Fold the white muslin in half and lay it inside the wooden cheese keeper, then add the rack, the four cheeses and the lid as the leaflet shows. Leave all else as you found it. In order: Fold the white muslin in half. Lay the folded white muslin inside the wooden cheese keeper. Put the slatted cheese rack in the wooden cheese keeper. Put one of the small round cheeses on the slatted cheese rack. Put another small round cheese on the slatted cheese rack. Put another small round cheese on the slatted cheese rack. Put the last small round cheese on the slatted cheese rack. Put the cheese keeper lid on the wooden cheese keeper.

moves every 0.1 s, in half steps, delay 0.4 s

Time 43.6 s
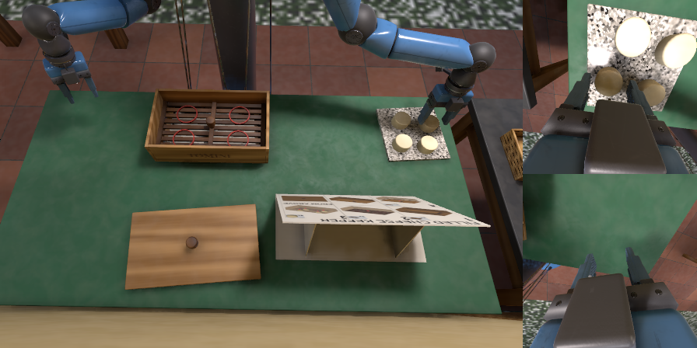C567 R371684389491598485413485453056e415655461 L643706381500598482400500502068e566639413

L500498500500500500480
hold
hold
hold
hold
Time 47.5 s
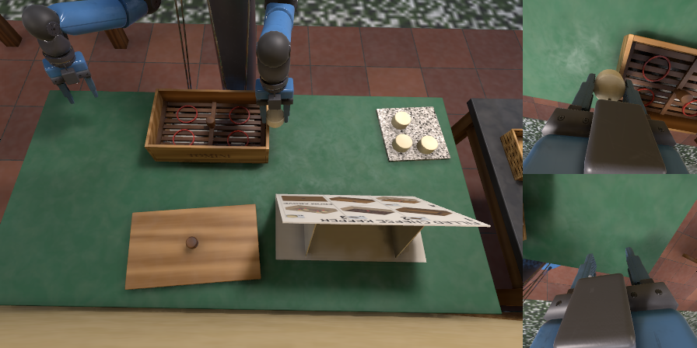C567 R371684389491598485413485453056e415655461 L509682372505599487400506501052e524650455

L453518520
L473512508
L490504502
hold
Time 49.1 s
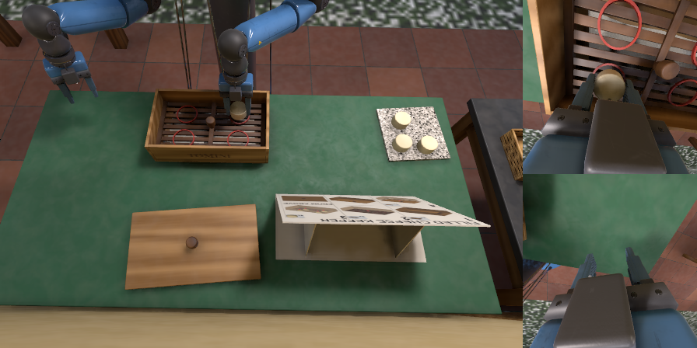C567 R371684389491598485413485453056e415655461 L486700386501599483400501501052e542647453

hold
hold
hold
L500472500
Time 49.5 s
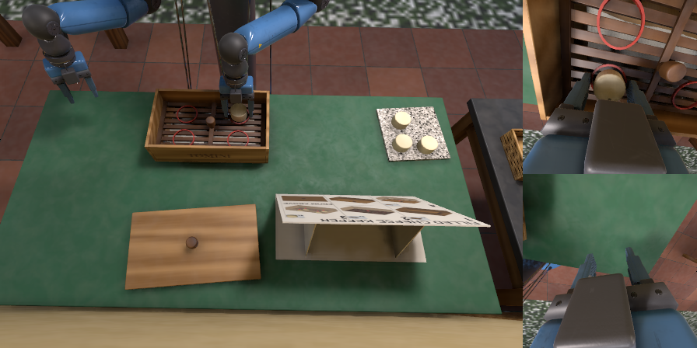C567 R371684389491598485413485453056e415655461 L486701386500599483400501501068e542647454

L504446497
L518440486
L535448474502500500500
L559460461506500499500
L578472451507500496500
L585482448507500496500
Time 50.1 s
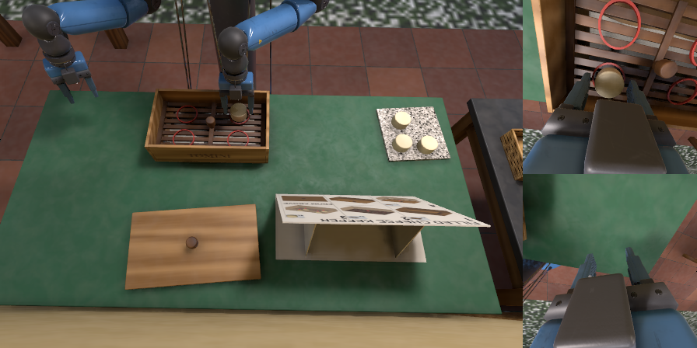C567 R371684389491598485413485453056e415655461 L487694386500599483400500501068e540648454

L589490447505500497500
L592496450505500495500
R500500500 L595498456505500495500
L599500463
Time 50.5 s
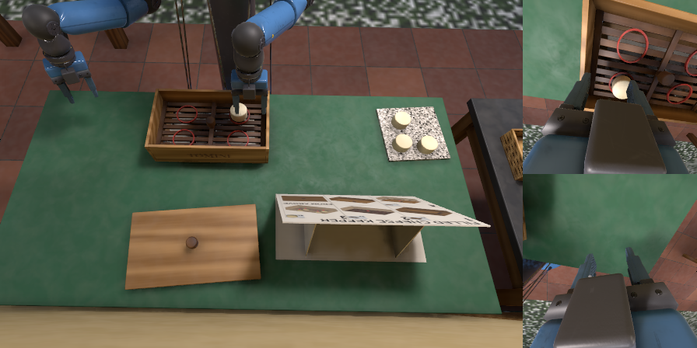C567 R371684389491598485413485453056e415655461 L501686377501599487400501501068e525650456

L602504471504500497500
L603506483
L603506493
L603506505
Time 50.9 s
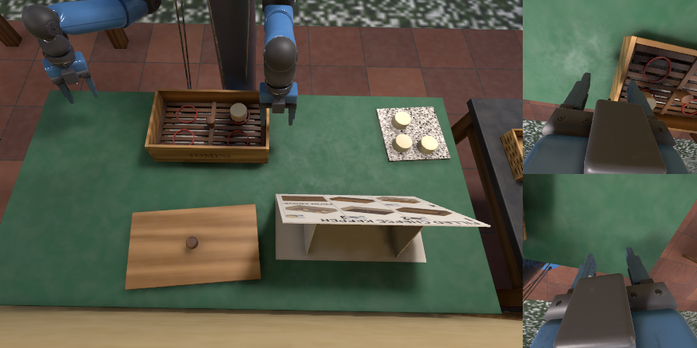C567 R371684389491598485413485453056e415655461 L521685366502600491400502502068e514653446

L601504516498500498500
L600504528496498499500
L599504535496498501500
L598504537496500501500
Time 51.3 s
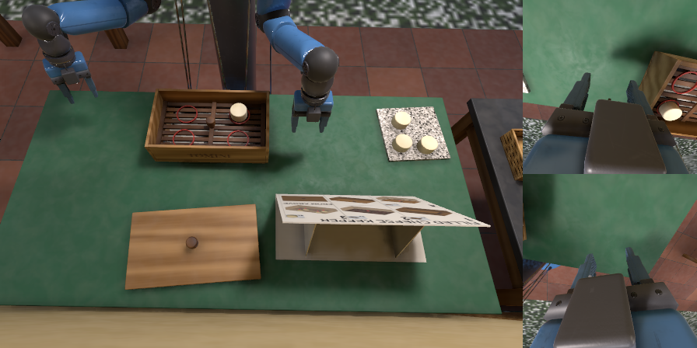C567 R371684389491598485413485453056e415655461 L543686363502600492400502502068e512655436

L598502539496500501500
L596504539496500501500
L595508535
L599512533498500500500
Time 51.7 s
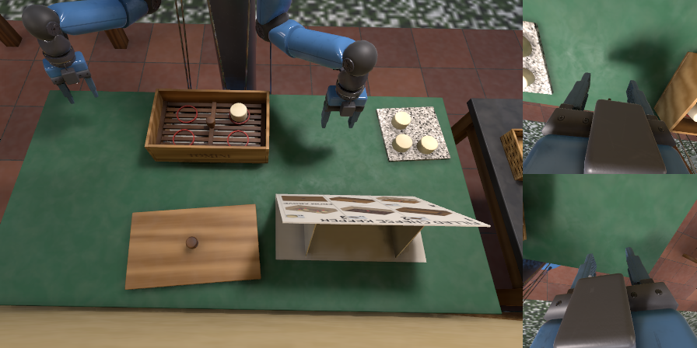C567 R371684389491598485413485453056e415655461 L565686369501599489400501501068e514655430

L600514528496500501500
L601518524
L598524520498500498500
L593528515497500496500
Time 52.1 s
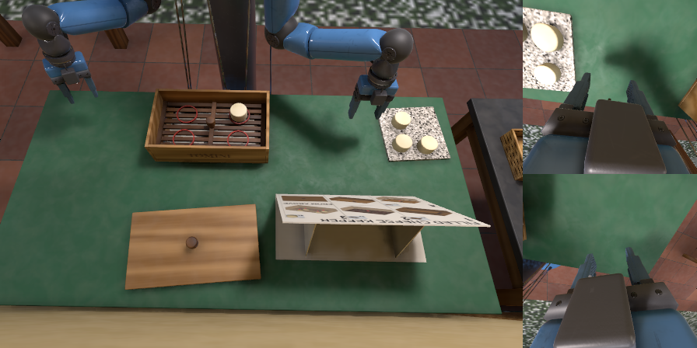C567 R371684389491598485413485453056e415655461 L586688377499599486400499501068e523655423

L582532512497500496500
L559532508
L538532504
L516520501
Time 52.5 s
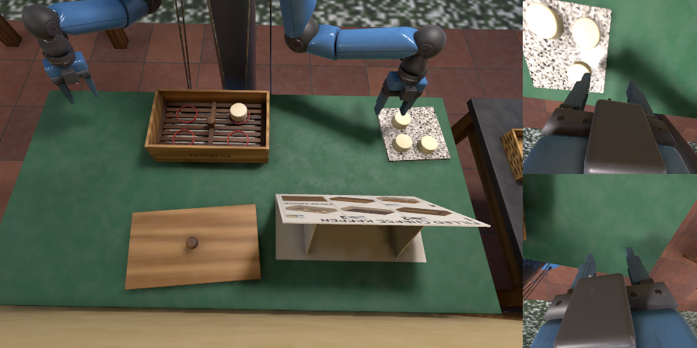C567 R371684389491598485413485453056e415655461 L608692383498599483400499502068e537652420

L504506499
hold
hold
hold
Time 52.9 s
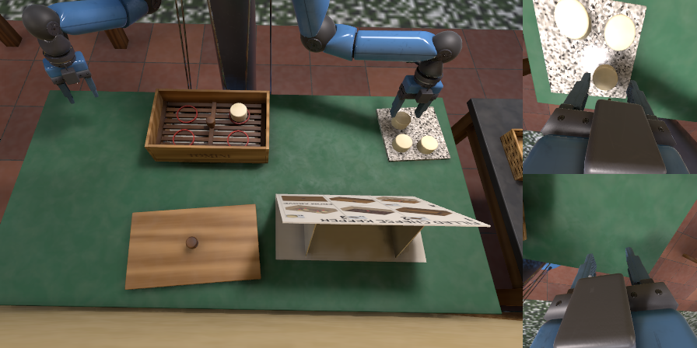C567 R371684389491598485413485453056e415655461 L619699384499598483400499502068e544650418

hold
L502522500
L504544499500498500500
L504548499
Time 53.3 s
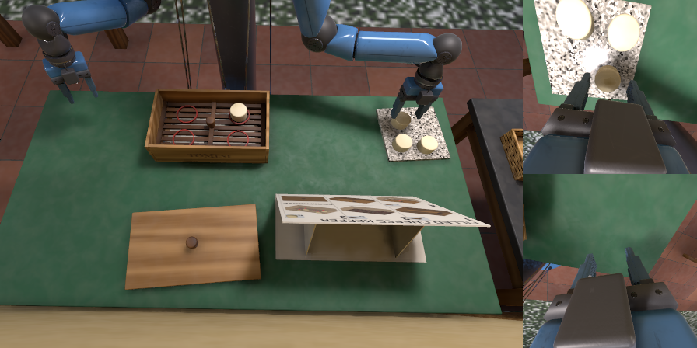C567 R371684389491598485413485453056e415655461 L619699384500598483400500502068e544650418

L502540500
L500522500
hold
L500500500
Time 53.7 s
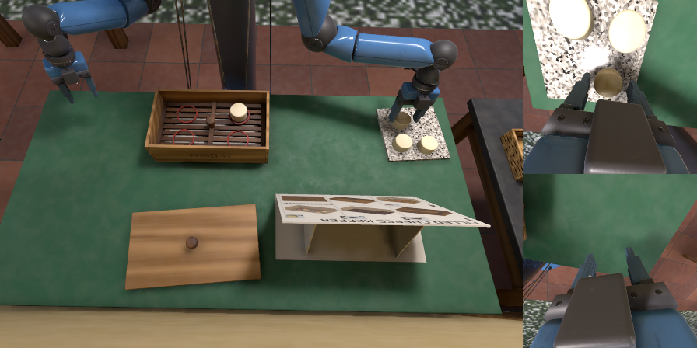C567 R371684389491598485413485453056e415655461 L620706384500599483400500501068e544650418

L500500500500500500480
hold
hold
hold
hold
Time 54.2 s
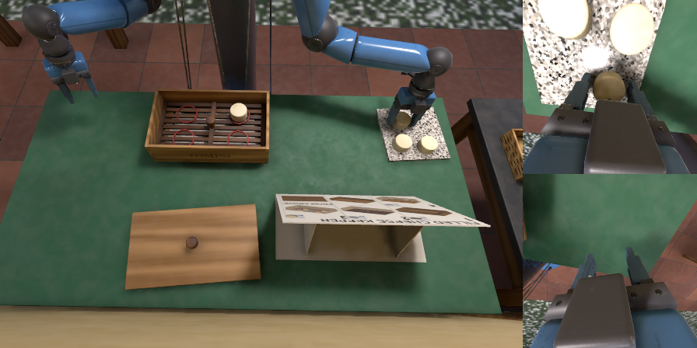C567 R371684389491598485413485453056e415655461 L620709384500598483400500501068e544650418

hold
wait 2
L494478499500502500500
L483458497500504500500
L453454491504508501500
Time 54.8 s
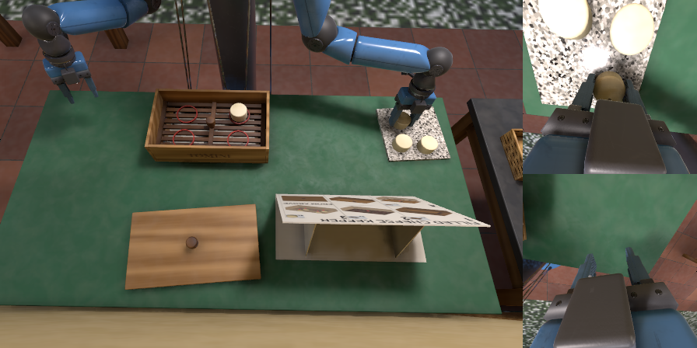C567 R371684389491598485413485453056e415655461 L620709384500598483400500501052e544650418

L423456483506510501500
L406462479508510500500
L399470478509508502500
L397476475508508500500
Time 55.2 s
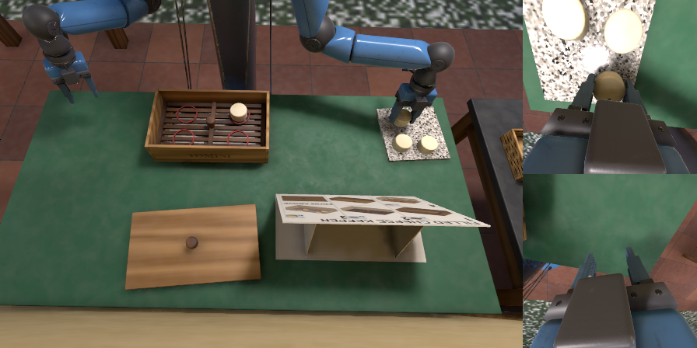C567 R371684389491598485413485453056e415655461 L615703383499599484400500504054e540651419

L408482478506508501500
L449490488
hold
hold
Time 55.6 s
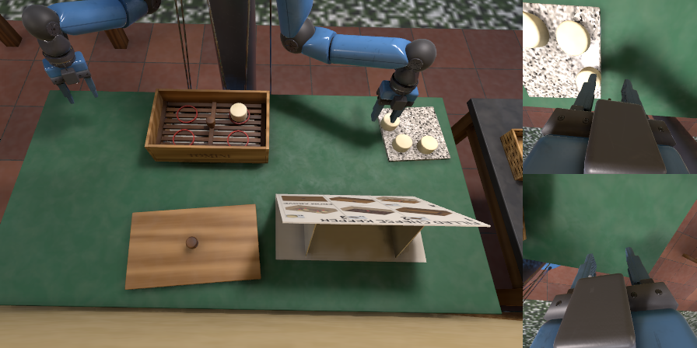C567 R371684389491598485413485453056e415655461 L594695378499600490401500511048e526654422

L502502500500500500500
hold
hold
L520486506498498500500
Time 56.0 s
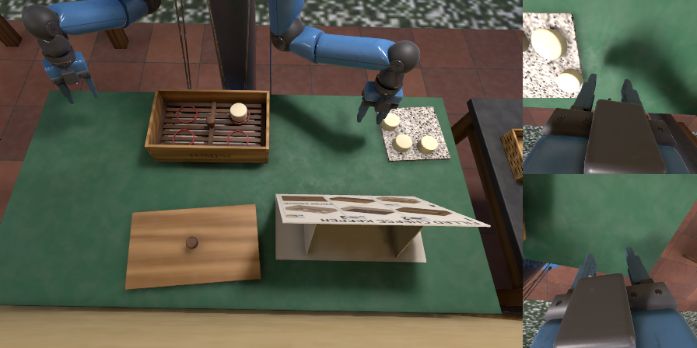C567 R371684389491598485413485453056e415655461 L587694377498600491401499513048e523655423

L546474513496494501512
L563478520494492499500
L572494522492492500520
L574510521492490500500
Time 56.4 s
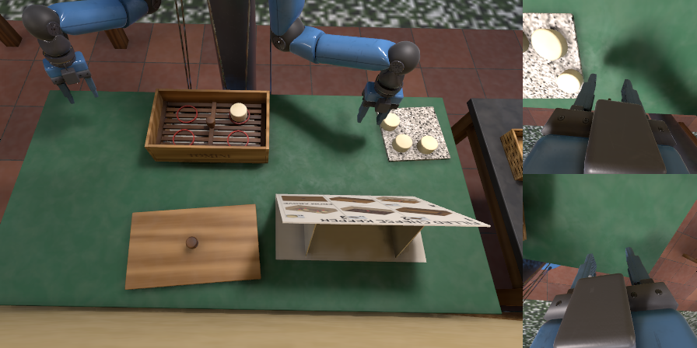C567 R371684389491598485413485453056e415655461 L589693377499600491401500512048e524655423

L570522520494492499500
L548532515496494499500
L524534505496496499500
L507524503
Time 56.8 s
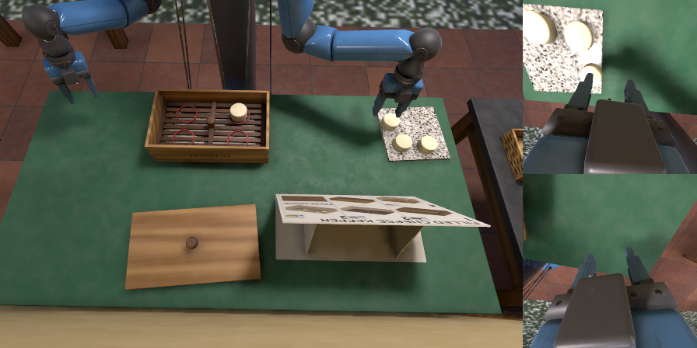C567 R371684389491598485413485453056e415655461 L604691381499599485400500505068e533653420

hold
hold
hold
hold
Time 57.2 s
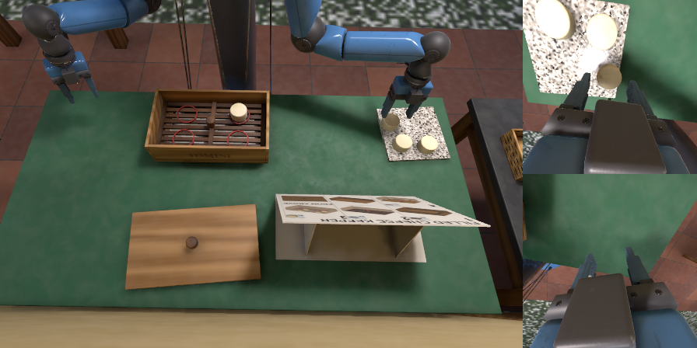C567 R371684389491598485413485453056e415655461 L611698383499598482400500502068e536652420

L499522496
L497544495502500502500
L498550498
L500542500
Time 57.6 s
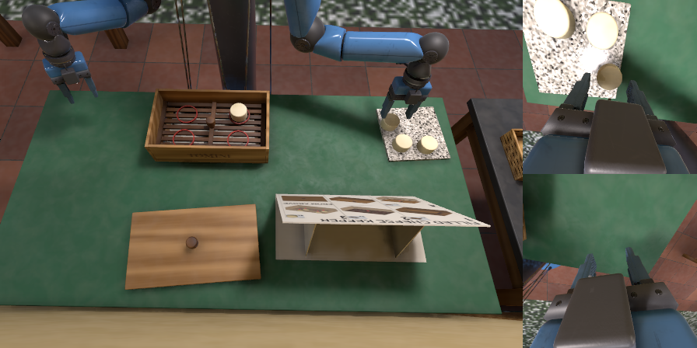C567 R371684389491598485413485453056e415655461 L611698383500598482400500502068e536653420

L500524500
hold
hold
L498498500500500500480
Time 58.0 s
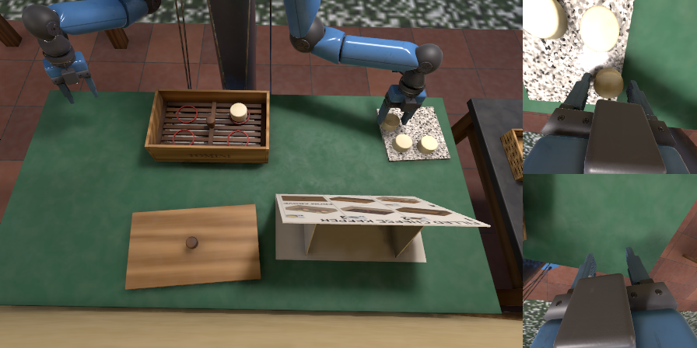C567 R371684389491598485413485453056e415655461 L610708383499599483400499502068e536653420

hold
L500500500
hold
hold
hold
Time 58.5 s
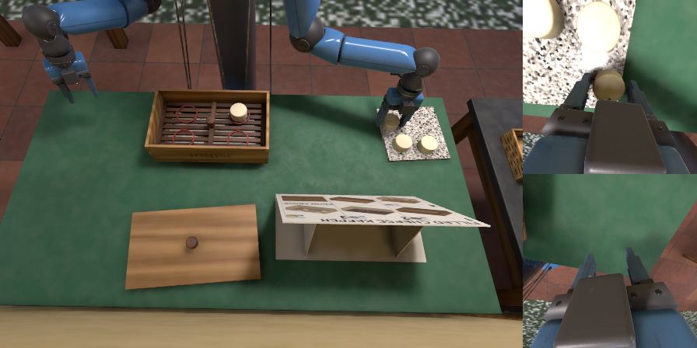C567 R371684389491598485413485453056e415655461 L610709383499599483400500502068e536653420

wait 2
L496480499500502500500
L487460497500504500500
L461454488502506500500
L432458479504510501500
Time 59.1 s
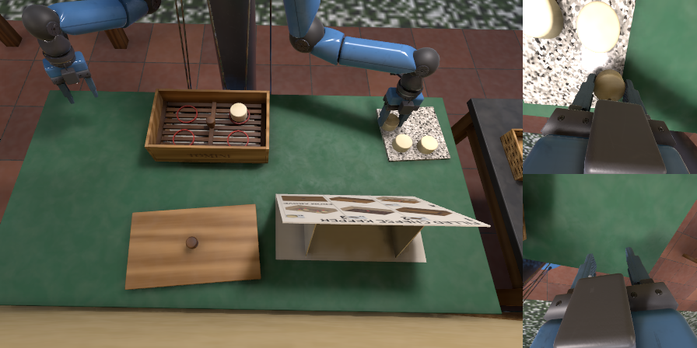C567 R371684389491598485413485453056e415655461 L610709383499599483400500502052e536653420

L413464473506510501500
L406468471506508501500
L404472469504508501500
L404476469504508501500
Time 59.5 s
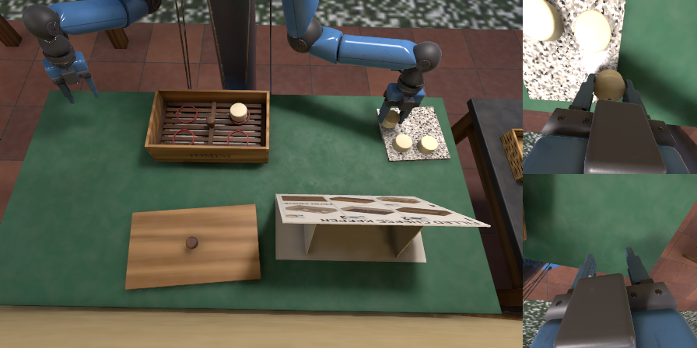C567 R371684389491598485413485453056e415655461 L604701381499599485400500506052e530654421

L404478469504508499500
L401480467504508499500
L402482469504508499500
L402484469504508497500
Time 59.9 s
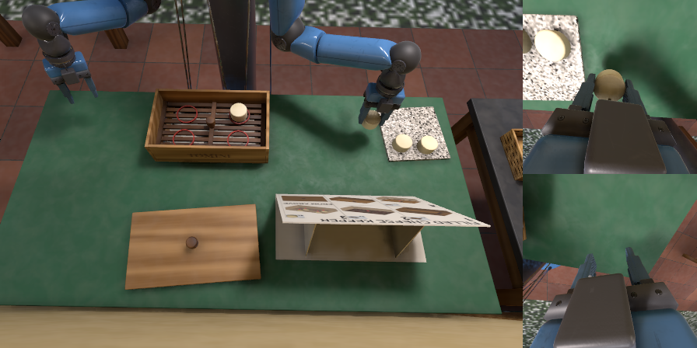C567 R371684389491598485413485453056e415655461 L584694374499599489401500513052e519655425

L402484471502508498500
L401486474500508498500
L397486478500508498500
L397486487498508498500
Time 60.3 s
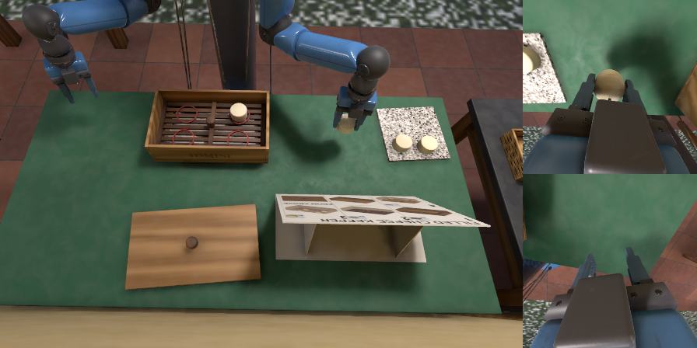C567 R371684389491598485413485453056e415655461 L562690368500600493402502518052e513655432

L397488497496510501500
L395488506496510503500
L397486515495510505500
L399486525493510508500
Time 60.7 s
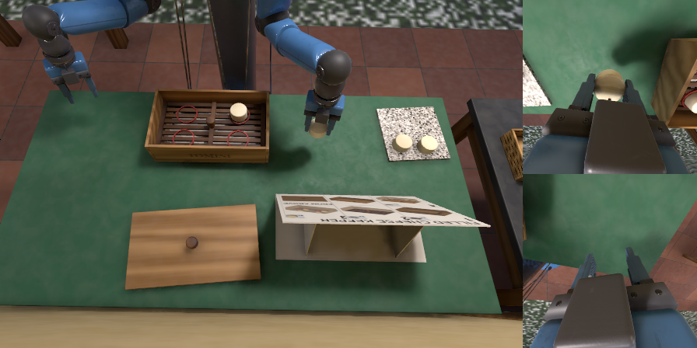C567 R371684389491598485413485453056e415655461 L540687363503600493403505524052e512654439

L399486533493508508500
L399488537495508507500
L400488539495510507500
L402490539495510507500
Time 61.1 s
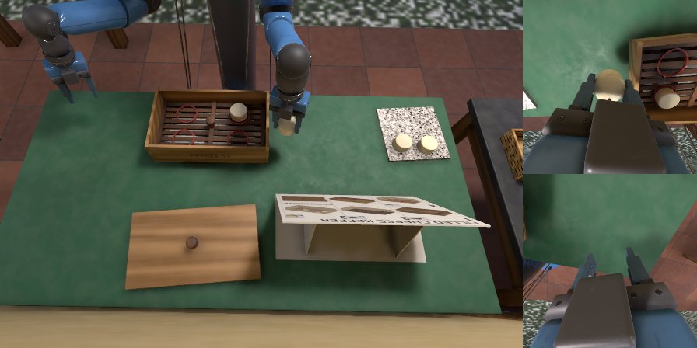C567 R371684389491598485413485453056e415655461 L517684365501599489405505531052e517653448

L399492537497508507500
L399492535499508506500
L399494533499508506500
L396498530501508504500
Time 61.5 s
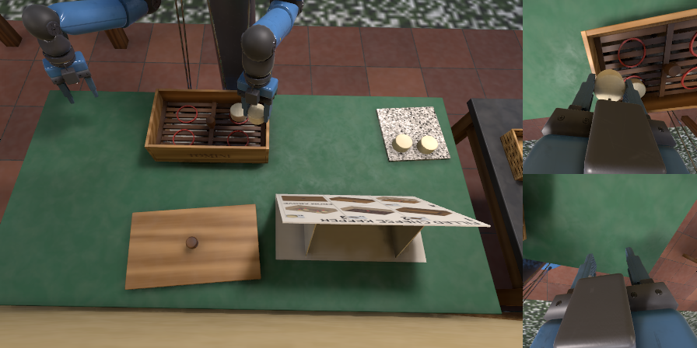C567 R371684389491598485413485453056e415655461 L496681373497599485407503537052e528651451

L395502526500510502500
L396508522500510502500
L402516518502508500500
L411522514502508500500
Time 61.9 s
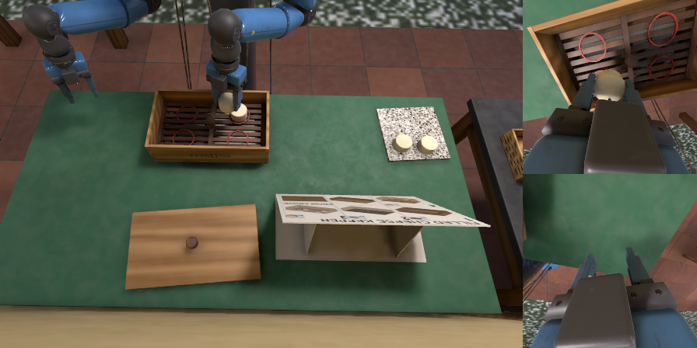C567 R371684389491598485413485453056e415655461 L474679381493598484410501543052e531653440

L430524508500508502500
L450522504500506502500
L473512499
L492504500
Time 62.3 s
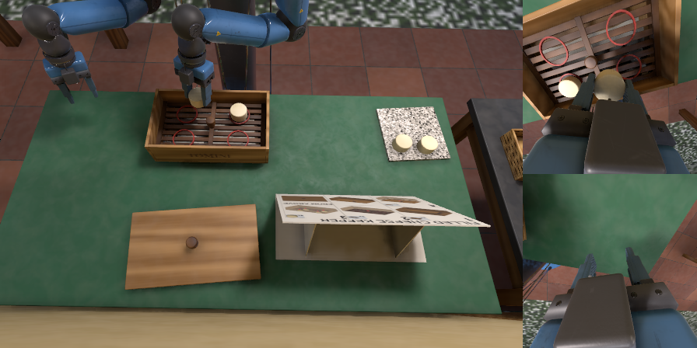C567 R371684389491598485413485453056e415655461 L452682386493598484413501549052e521655430

hold
hold
hold
L500526500
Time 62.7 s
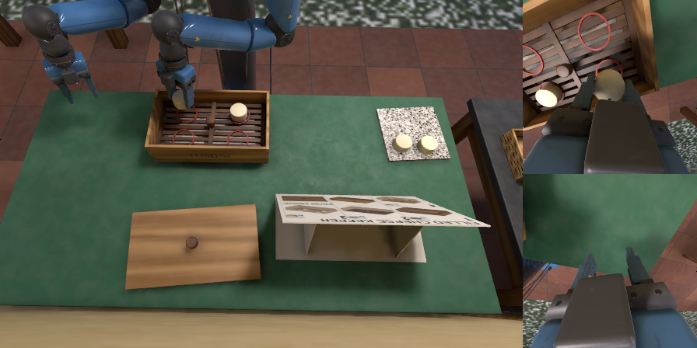C567 R371684389491598485413485453056e415655461 L444686387492598485414501552052e517655428

L500550502
L502556502
L502550500
L500538500
L500528502500500500516
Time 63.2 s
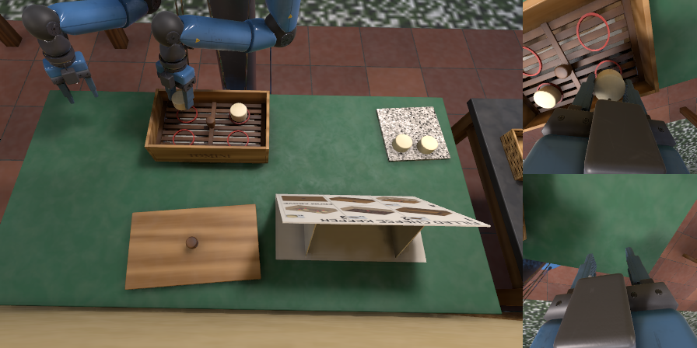C567 R371684389491598485413485453056e415655461 L443690387492599485414501552052e519655428

L500516502
hold
hold
hold
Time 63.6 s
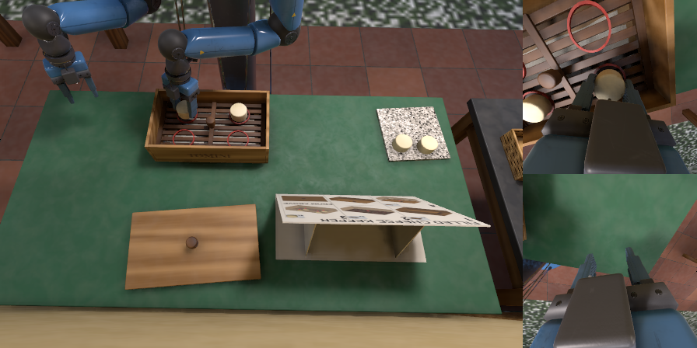C567 R371684389491598485413485453056e415655461 L444700387491598485414500552052e520655429

hold
hold
hold
hold
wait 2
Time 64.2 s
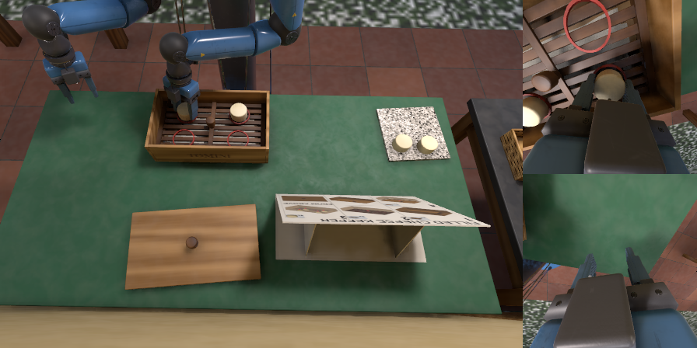C567 R371684389491598485413485453056e415655461 L444701387491598485414500552052e521655429

hold
L500474500
L504450497500498500500
L523450493500490500500
L548462486502484500500
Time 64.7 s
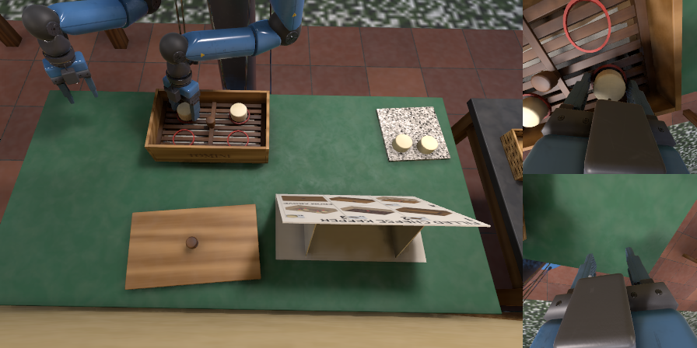C567 R371684389491598485413485453056e415655461 L444701387491598485414500552068e521655429

L573472479502482498500
L593478475502482498500
L603484473504484497500
L602488471504486497500
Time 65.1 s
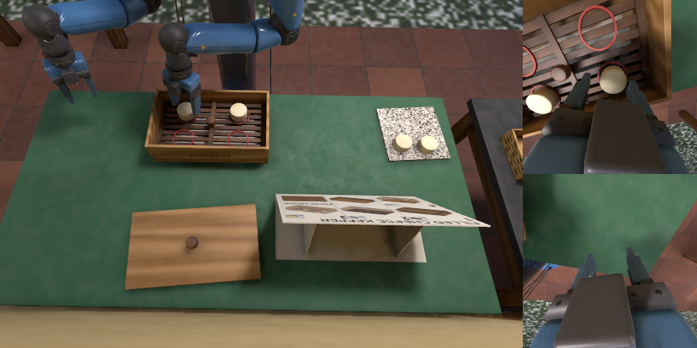C567 R371684389491598485413485453056e415655461 L449691385492599485411500546068e522655430

L602490471504486497500
L602492471504486497500
L604494470503486495500
L604496468503486495500
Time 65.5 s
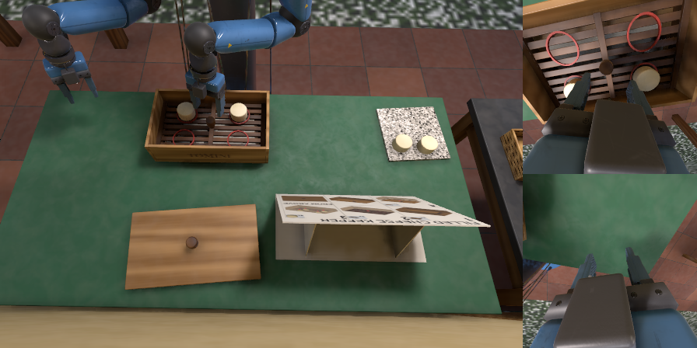C567 R371684389491598485413485453056e415655461 L470687379495599487406500535068e529653439

L604498468503486495500
L604498470503486495500
L604500470503486495500
L604502470503484495500
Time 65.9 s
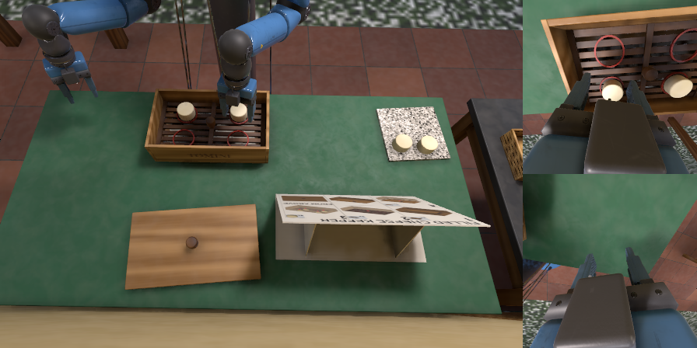C567 R371684389491598485413485453056e415655461 L493686373498599490403500525068e526652448

L605502474503484495500
L606504478503484495500
L608506480501484496500
L609506483499484496500
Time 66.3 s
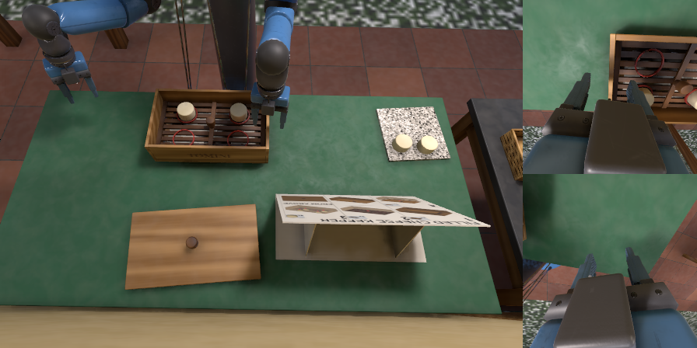C567 R371684389491598485413485453056e415655461 L515686366500600492401501514068e516653447

L608508490497484496500
L609510494495484497500
L607510496495484497500
L608510498495484497500
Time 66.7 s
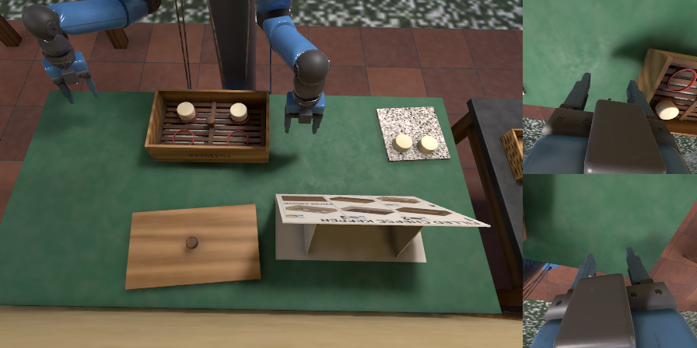C567 R371684389491598485413485453056e415655461 L539687362503600494400503502068e513654437

L610510500493486497500
L609510502493486497500
L609510502493486497500
L611508502495486497500
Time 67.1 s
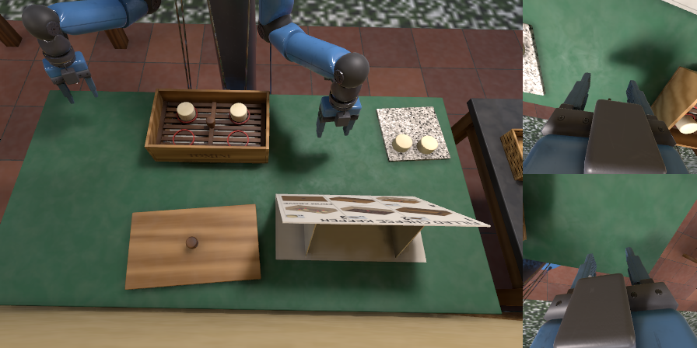C567 R371684389491598485413485453056e415655461 L562689361504599491401503489068e515655429

L610506500495486497500
L610506498496486499500
L608506498496486501500
L607506496498488498500
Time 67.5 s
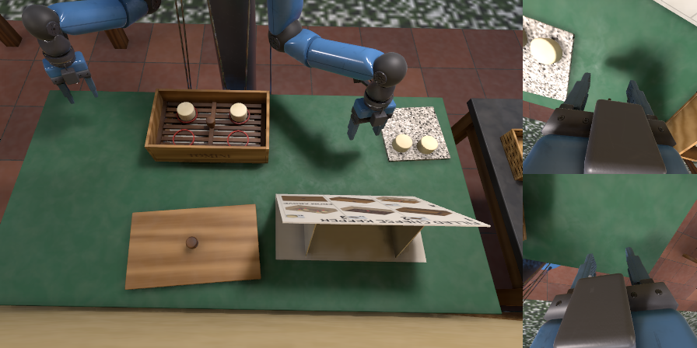C567 R371684389491598485413485453056e415655461 L586691362506599487402503479068e524654420

L609506496498488498500
L607506494498486500500
L603510493498484502500
L593516493498482500500
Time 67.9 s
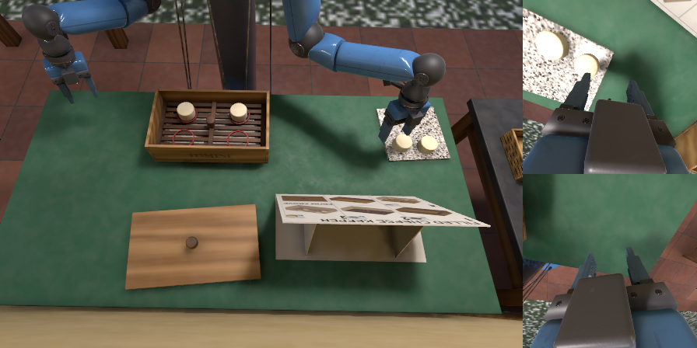C567 R371684389491598485413485453056e415655461 L609693362507599485405502469068e539651413

L566520494500482500500
L540522496500486500500
L520514498500492498500
hold
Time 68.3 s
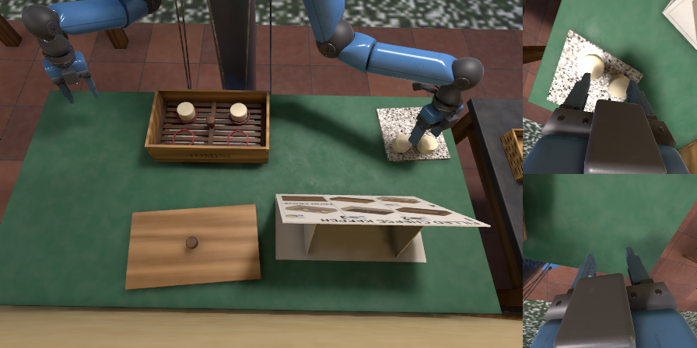C567 R371684389491598485413485453056e415655461 L631695360507598484409500458068e556643407

hold
hold
hold
L502516502
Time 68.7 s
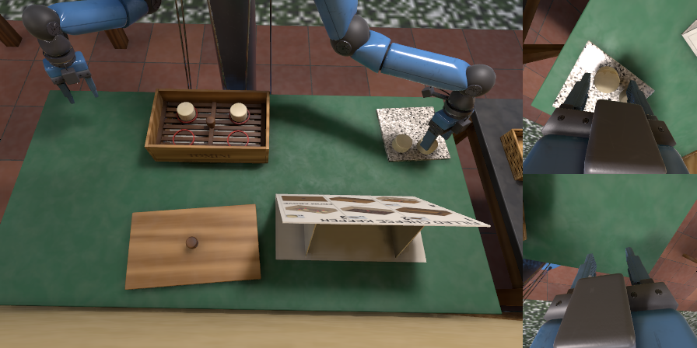C567 R371684389491598485413485453056e415655461 L637699360508598485412500452068e560640405

L505530505
L503536504
L500534502
L500530500500498500500
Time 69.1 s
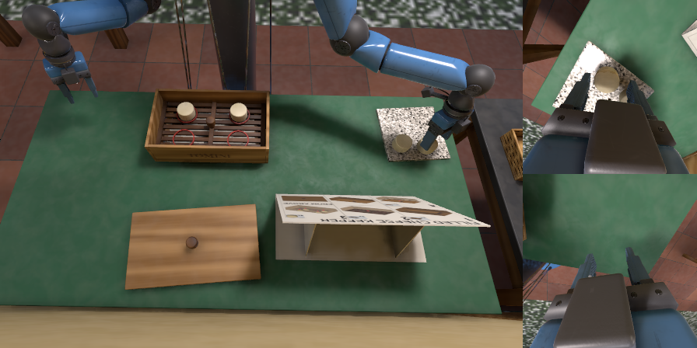C567 R371684389491598485413485453056e415655461 L637700360509598485412500452068e560640405

L500524500
L500514500500500500500
L500504500
hold
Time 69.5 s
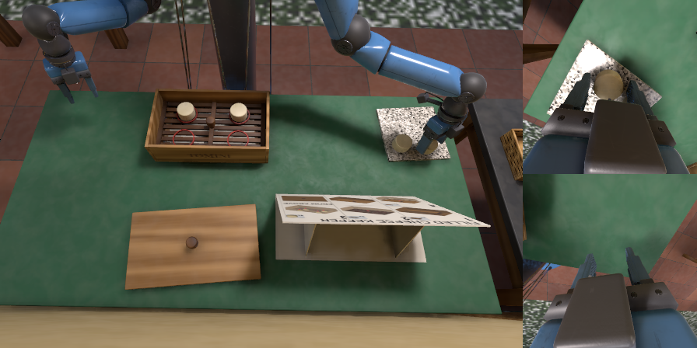C567 R371684389491598485413485453056e415655461 L637707361508598485412500452068e561640405

L500500500500500500480
hold
L500498500
hold
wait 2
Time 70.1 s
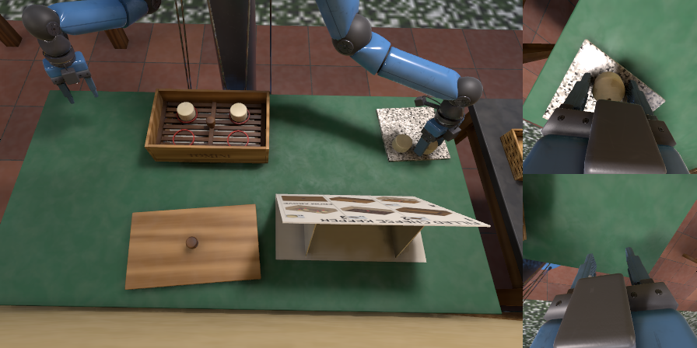C567 R371684389491598485413485453056e415655461 L637710361508598485412500452068e562640405

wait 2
L496474501500502500500
L485448499500506500500
L459442498500508500500
L430448498500510502500
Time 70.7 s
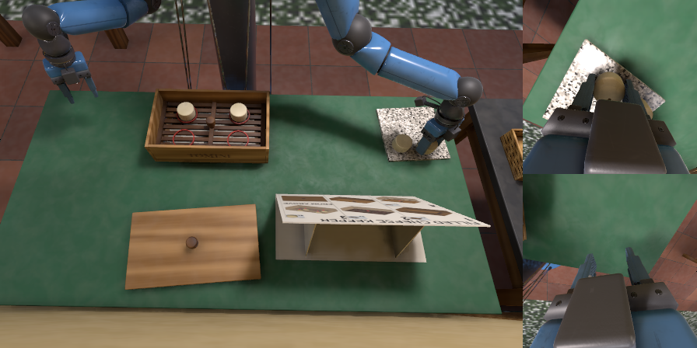C567 R371684389491598485413485453056e415655461 L637709361508598485412500452052e561640405

L410458498502512502500
L399468496502512502500
L395476497502510502500
L395482497502508502500
